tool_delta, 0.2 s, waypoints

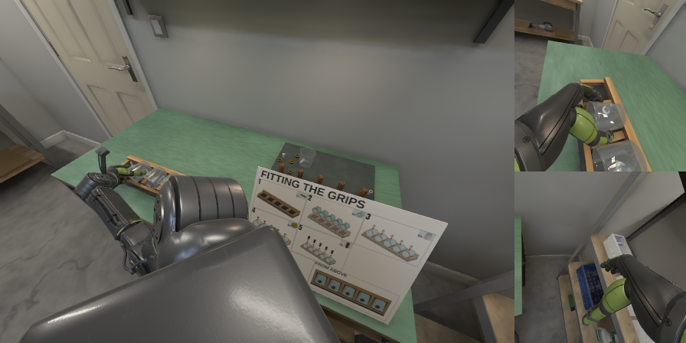R 521 109 -57, 0 100 0, 91 0 41, 96, tips 15 -12 123, 21 106 124, 4 106 125, -13 107 122, -28 104 102. L -493 554 535, 39 63 67, 91 -14 -40, 63, tips 15 -9 124, 23 -85 125, 6 -88 125, -10 -41 64, -22 -40 58. Base. Head 66 46. Camera 615, 0 72 69, 100 0 0

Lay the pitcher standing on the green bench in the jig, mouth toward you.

R500500500 L501499499500500500479t500488500i500511500m500512500r500501502l501501502 B500500500 E499500
